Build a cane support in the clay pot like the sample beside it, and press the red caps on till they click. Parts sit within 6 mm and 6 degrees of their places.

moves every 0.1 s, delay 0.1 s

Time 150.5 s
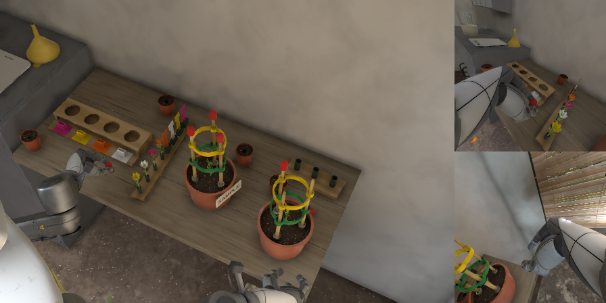C553 R533761362526561575594503465015t515528634i516573636m507547580r489544571e501752256 L416781453559571538553501415005t516466634i517438635m507451567r488453560e314778393

L545483483500520500500t502479493e554515523
L544483484500520500500t502479493e558514524
L545484483500520499500t502479493e561512525
L545484483500520499500t502479493e565510526
L545483484499520499500t502478493e569508526
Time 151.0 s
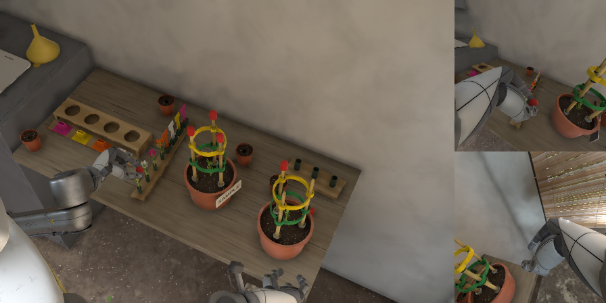C553 R533761362526561575594503465015t515528634i516573636m507547580r489544571e501753256 L440771442569571516521501402005t516466634i517438635m507451567r488453560e326780405

L546482484499520500500t502478493e573505526
L547482484500520500500t502479493e575501526
L547482484500520499500t502479493e576497526
L547482485499519499500t502479493e578494525
L548481485499519499500t502478493e580491523
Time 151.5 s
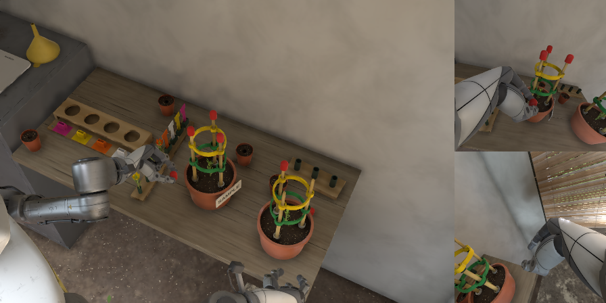C553 R533761362526561575594503465015t515528634i516573636m507547580r489544571e501753256 L465761432570571491487501401005t516466634i517438635m507451567r488453560e345780418

L548480485500519500500t502478493e581486521
L548480485500518500500t502478493e581482519
L548480486499517499500t502479492e580478517
L548480486499516499500t502478492e579475514
L548479487499516499500t502478492e579472511
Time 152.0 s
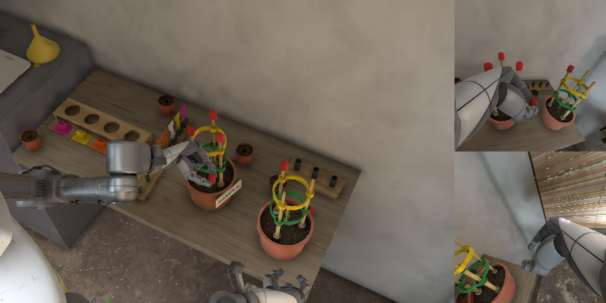C553 R533761362526561575594503465015t515528634i516573636m507547580r489544571e501753256 L490750422564571470456500410005t516466634i517438635m507451567r488453560e368773430

L549478487500515499500t502479493e578468508
L549478487500514499500t502479493e575460513
L547478488499512499500t502479493e571453516
L542480490499511500500t502479493e567456508
L534483492499508500500t502479493e561461501
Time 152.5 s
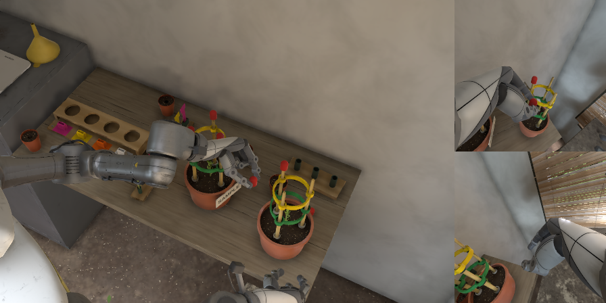C553 R533761362526561575594503465015t515528634i516573636m507547580r489544571e501753256 L513740414555571456437501422005t516466634i517438635m507451567r488453560e391759441

L525487495499506499500t502479493e551463501
L515492498t502479493e542468500
L506496501499501499500t502479493
Lt502479493
Lt502479493
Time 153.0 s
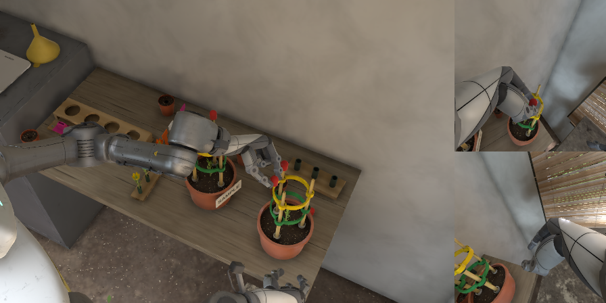C553 R533761362526561575594503465015t515528634i516573636m507547580r489544571e501753256 L525735411550571451430500429005t516466634i517438635m507451567r488453560e401748447

Lt502479493
Lt502479493
Lt502479493
Lt502479493
L499500502t502479493
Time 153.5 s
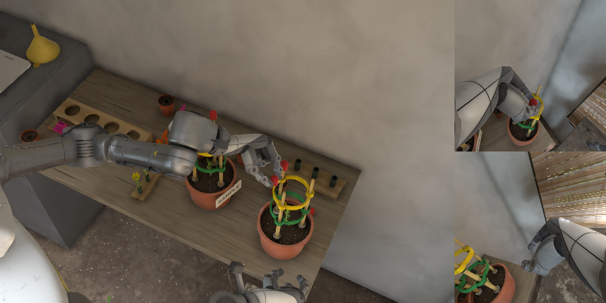C553 R533761362526561575594503465015t515528634i516573636m507547580r489544571e501753256 L525735411550571450430500429005t516466634i517438635m507451567r488453560e401748447

L498499502t502479493i503520492
L497499502t502479493
Lt502479493
Lt502479493i504521492
Lt502479493
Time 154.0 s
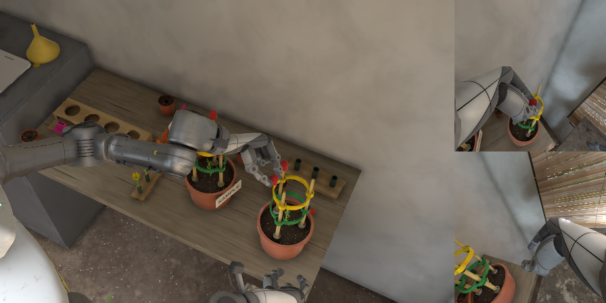C553 R533761362526561575594503465015t515528634i516573636m507547580r489544571e501753256 L525734411551571451430500429005t516466634i517438635m507451567r488453560e401748447

Lt502479493
L503501498500500500500t502479492
L509502493t502479492e540481486
L512504489500500501500t502479493e542475489
L512504489501500501500t502480493e542475488
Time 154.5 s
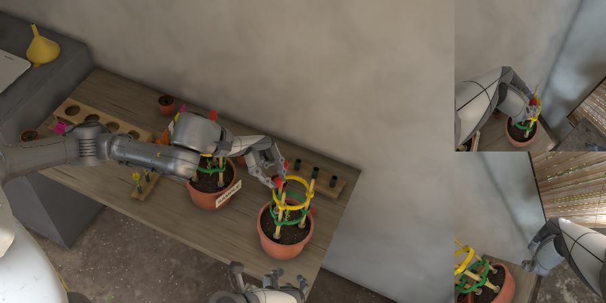C553 R533761362526561575594503465015t515528634i516573636m507547580r489544571e501753256 L527734409550571451430500429004t516465633i519437636m507451567r488453560e402747447

L508505493t502480493
L503506497t502480493
L499508499t503480493
L498508501t503480493
L498508501
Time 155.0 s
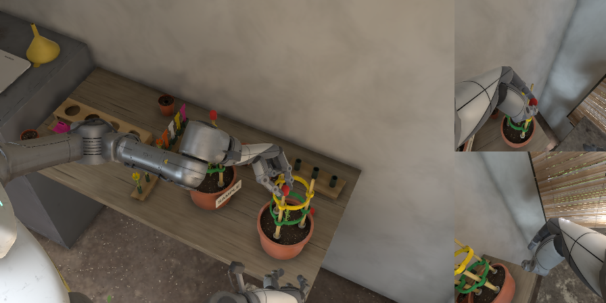C553 R533761362526561575594503465015t515528634i516573636m507547580r489544571e501753256 L531737406549572452430500429005t516465634i519437636m507451567r488453560e405744447

L499508501
L499506502
hold
L499502502
hold
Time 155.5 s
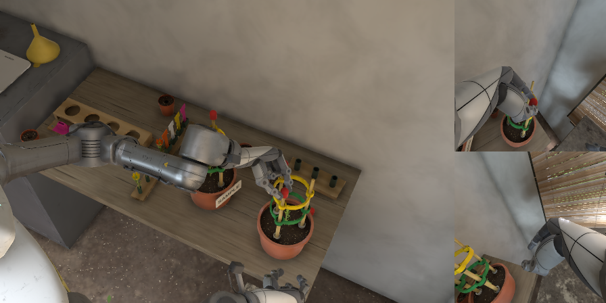C553 R533761362526561575594503465015t515528634i516573636m507547580r489544571e501753256 L531740406549572451430500429005t516465634i519437636m507451567r488453560e405745446

hold
L498501501t503482494i501520492
Rt499496500i500503499 L498502501t501492498i500509497
Rt499493500i500506500 Lt500501500i501500500
Rt499492500i500508500 Li501499500
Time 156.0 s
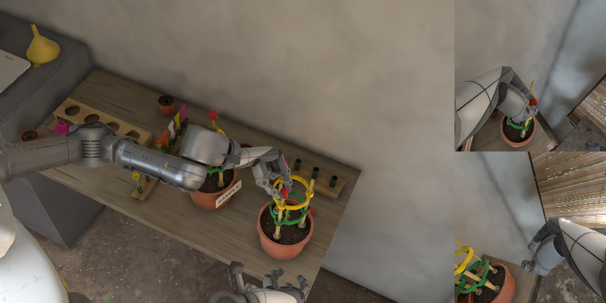C553 R533761362526560575594503465018t515527634i516574635m507547580r489544571e501753256 L530740406550572452430501429006t516466634i518437636m507451567r488453560e405746446

Li501499500
Lt500500499i500499500
Lt500502500i501499500
R498503504 L498500502t499506500i500494499m500501502r500501502
R502506510499498500500 L496491503t499507500i499491499m500501506r500502505
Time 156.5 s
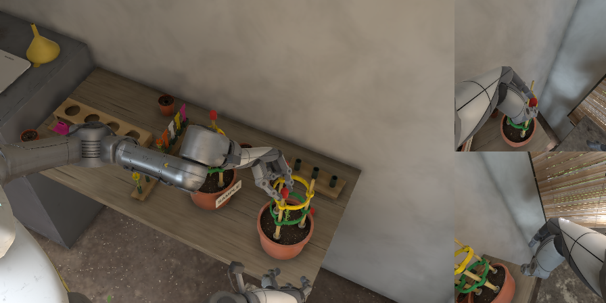C553 R533761362526561575594503465028t514520634i516582636m507547580r489544571e501753256 L531740406549572451430500429009t516468633i519434636m507451567r488453560e405746446

R508510517499495500500 L495482505t499505500i497493499r500501506
R517512526499491499500e513472482 L494480507t500501501m500500506r501501506
R524512533499488499500e519468486 L494484509499499500500t500499501m500500506r501501505
R529510538499485499500e523465489 L491489517499497500500t500498500m500500502r500502504
R532508539499482499500e524464492 L486493526499495500500t500498500i500501500m500500502r500501503
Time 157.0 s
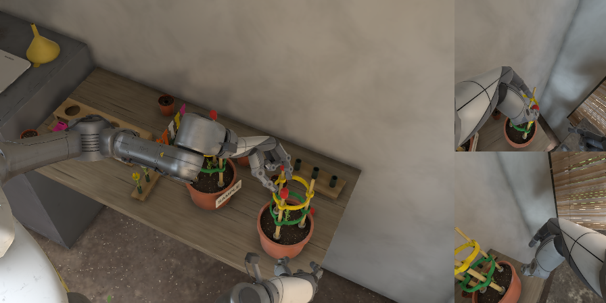C553 R541765374516561577598502479028t514520634i516582636m507547580r489544571e506750259 L528732409550572452431500428017t515473634i516426635m507453576r489456569e405742449

R531508537499481499500e523466495 L481496536500493500500m500500502
R528510535500482499500e521470499 L477497544500491500500m500501504r500500501e510489503
R524514534500482500500e519475505 L475497548500489500500m500500502e509489503
R522517533499481500500 L476496551499487500500m500500502e511489501
R521519533499481499500 L479496552499486500500e515488500
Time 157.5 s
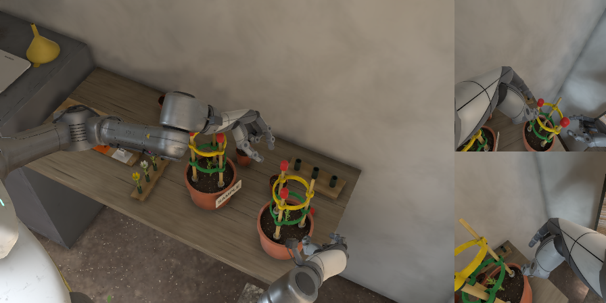C553 R556771392490562578599501511028t514520634i516582636m507547580r489544571e518739266 L519730429557572461443500418015t515471634i517427635m507453579r489456571e395742455

R521522532499481499500 L482494553500487500500e518486501
R519525532499482499500 L484494553500488500500e521485501
R518526532499482499500 L485493552500489500500e521483502
R515529533498481499500 L482493550499491500500e518483504
R513531533498481499500 L478493547499494499500e515483505
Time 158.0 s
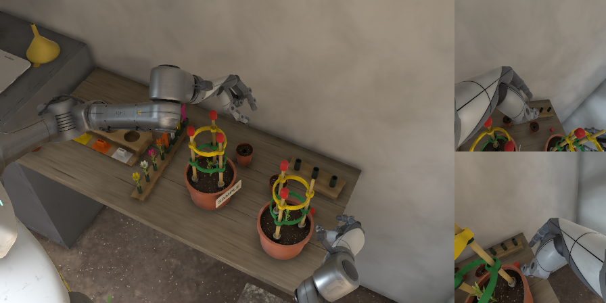C553 R566783409466563570590500544028t514520634i516582636m507547580r489544571e527732282 L511725456564572474462500408015t515471634i517427635m507453580r489456571e385740461

R511535532499482499500 L478495538
R509536530499483499500 L482496529
R504533525499486499500 L489498516500500500500
R498529519498488499500 L495501507
R490524512498492499500
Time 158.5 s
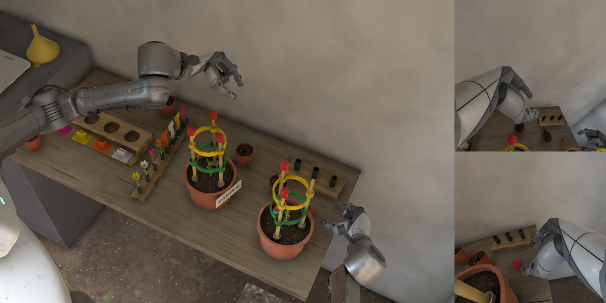C553 R571799423448564557574500567028t514520634i516582636m507547580r489544571e533722315 L504723471565572476465500406015t515471634i517427635m507453580r489456571e376737466

R486513507499495500500
R478514500499497503500e479523529
R476514497e482514531
R476505501500497502500e482507535 L497502502
R480498501500498500500e484509527
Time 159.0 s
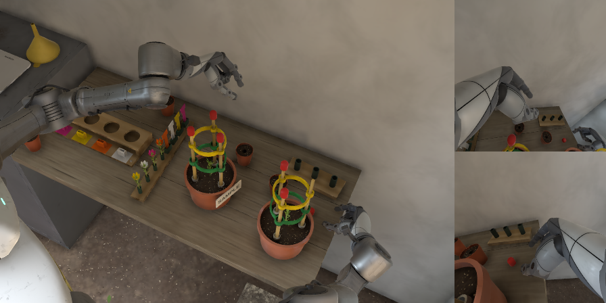C553 R573808427443565551567501574028t514520634i516582636m507547580r489544571e527725333 L504722470565572476465500406015t515471634i517427635m507453580r489456571e376736466

Re487516513
R483501492
hold
hold
hold
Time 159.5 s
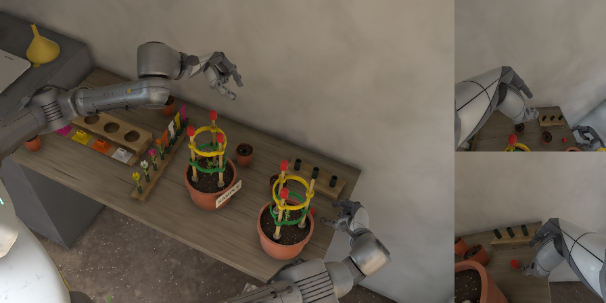C553 R572807429443566550565499576028t514520634i516582636m507547580r489544571e525719343 L503722470565572476465500406015t515471634i517427635m507453580r489456571e376737466

hold
hold
L497502502
hold
hold
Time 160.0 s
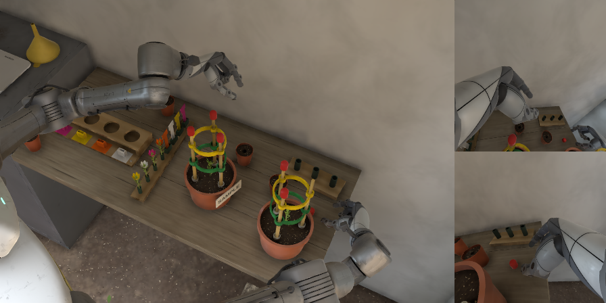C553 R573807429443566550565499576028t514520634i516582636m507547580r489544571e525719343 L503723470565572476465500406015t515471634i517427635m507453580r489456571e376737466

hold
R482503490
R477508491499502502500e495536478 L498502502
R472512494e494544469
R471515495499503502500e490545475
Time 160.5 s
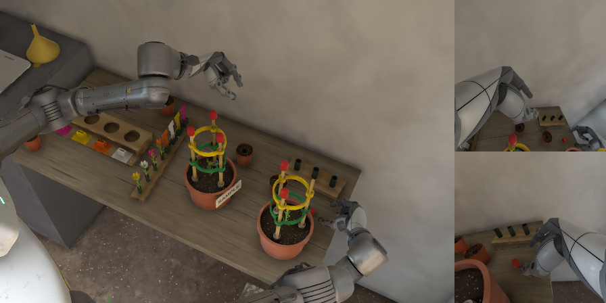C553 R571807430443566550565499576028t514520634i516582636m507547580r489544571e526720341 L503723471565572476465500406015t515471634i517427635m507453580r489456571e376737466

R466517498e487537489
R465515502500501503500e485529500
R469513503e483526507
R475510503e482524511
R479508502e483523509
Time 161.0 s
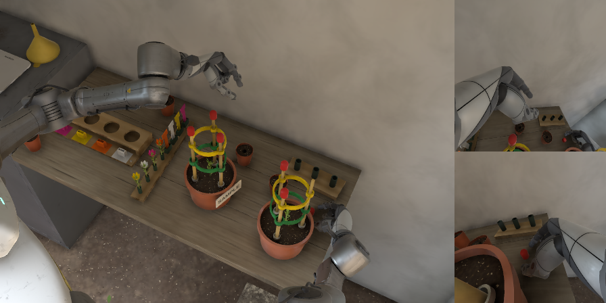C553 R562814432444565550567501574028t514520634i516582636m507547580r489544571e525729334 L503723471565572476465500406015t515471634i517427635m507453580r489456571e376737466

R485504499e486520506
hold
hold
Rt500497501
hold
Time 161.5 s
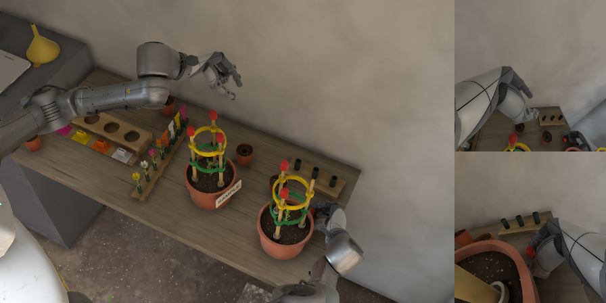C553 R559815434443565550567502574026t514522634i516582636m507547580r489544571e523731336 L503723470565572476465500406015t515471634i517427635m507453580r489456571e376737466

Rt499496501
R493506493
R497513487498502500500t499495500e486515512
R500507492499501498500e483507526
R500500501501500495500t499493501e482506529
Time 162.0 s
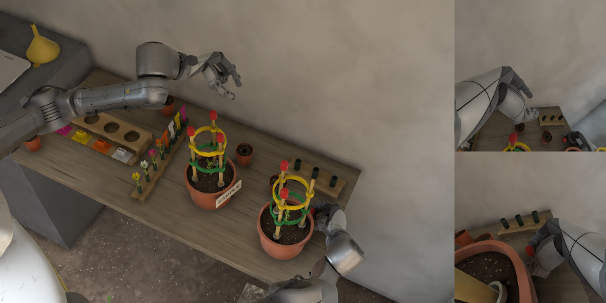C553 R559816433441564550567504574024t514524633i518582636m507547580r489544571e523730338 L502722470565572476465501406015t515471634i517427635m507453580r489456571e376737466

R498498504t499492501
Re493513501 L504504502
hold
R494500495501501497500
Rt500502500
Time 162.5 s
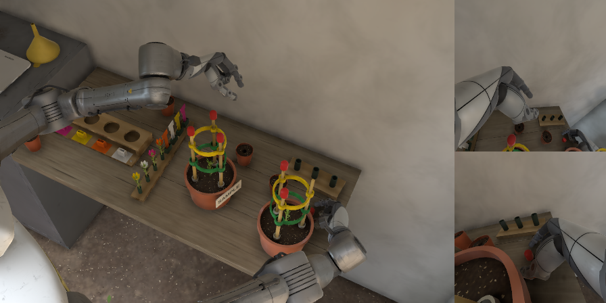C553 R561815435442565550567502574033t513515634i516582636m507547580r489544571e520725349 L504723471565572476465500406015t515471634i517427635m507453580r489456571e377737465

Rt501503500
Rt501504500
hold
Rt501505501
R494501495501500498500
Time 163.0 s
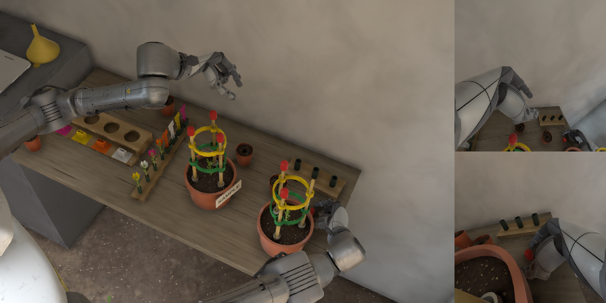C553 R561815435443565550567501575032t513516634i516582636m507547580r489544571e520724349 L503723470565572476465500406015t515471634i517427635m507453580r489456571e376737466

R495501494t501504500i500496500
R495502494501501497500t501507500i500494500
Ri500494500
R495502494501501497500i500494500
Ri500494500
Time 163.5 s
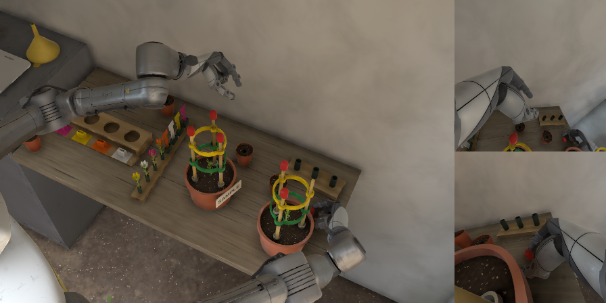C553 R561815435443565550566501575028t513517635i517576636m507547580r489544571e520725349 L503722470565572476465500406015t515471634i517427635m507453580r489456571e376737466

Rt501507500i500494500
Rt501508499i500494499
Ri500494500
Rt501509499i500494500
hold
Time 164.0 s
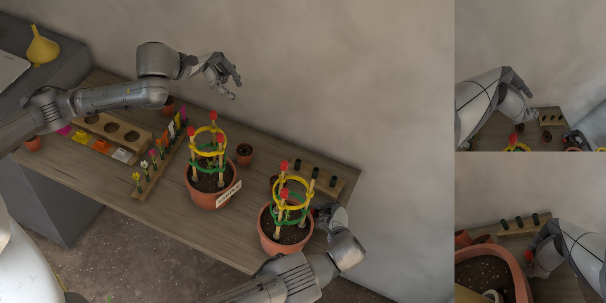C553 R561815435443566549566501575023t513518635i517567636m507547580r489544571e520725349 L503723470565572476465500406015t515471634i517427635m507453580r489456571e377737465

Ri501494500
Ri501494500
Ri501494500
Rt502509500i501494500
hold
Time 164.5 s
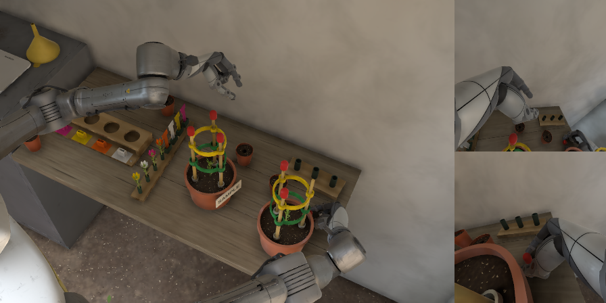C553 R561815435443566549566501575018t513518635i518559636m507547580r489544571e520725349 L503723470565572476465500406015t515471634i517427635m507453580r489456571e377736465

Rt502510499
Rt502512499
Ri500499500
hold
Rt502511500
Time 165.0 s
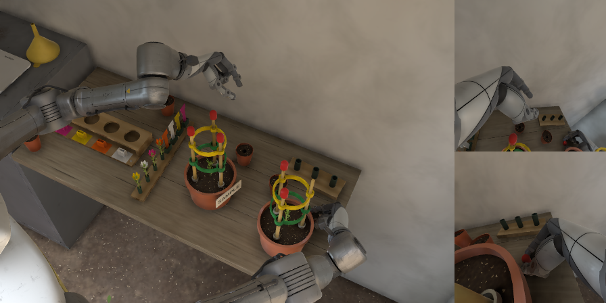C553 R561815434443566549566501575014t514521635i518556636m507547580r489544571e520725349 L503723470565572476465500406015t515471634i517427635m507453580r489456571e377736466

R495502496
Rt502512499
R496501497t502514497i501493497m500500499
R496500497t502522495i502485494m500500497r500500497
Rt503528492i504478490m500500496
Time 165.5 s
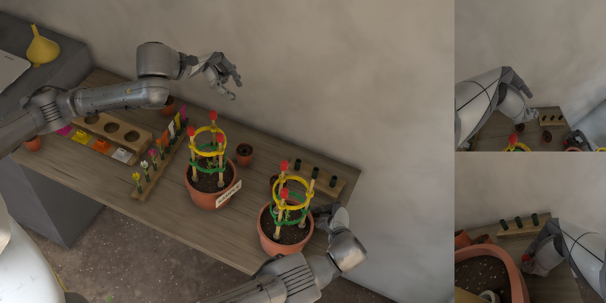C553 R561815435443566549566501575011t514524635i518554635m507547580r489544571e519725349 L503723470565572476465500406015t515471634i517427635m507453580r489456571e377737466

Rt503529492i503482491r500500497
Rt503530492i503484492m500500497r500500497
Rt503529492i503483492m500500497r500500497
Rt503528493i503481491m500500497r500500497
Rt503527493m500500497r500501497
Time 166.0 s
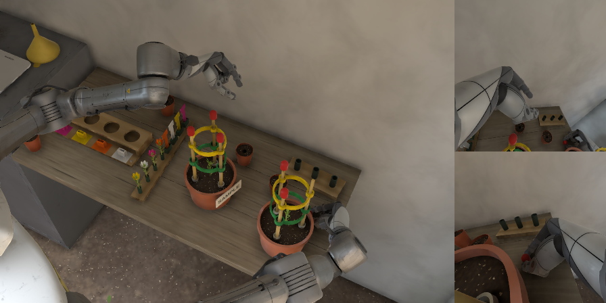C553 R562815435443566549566500575009t514525635i519553635m507547574r489544566e520725349 L503723470565572476465500406015t515471634i517427635m507453580r489456571e377737466

Rt503526493i504479490m500500497r500501497
Rt503527493m500500497r500501497
R497496493501502498500t503527493m500500497r500501497e502519478
R497486494t503527493m500500497e512508470
R500471498501503498500t502526493m500501498r500501499e518496470
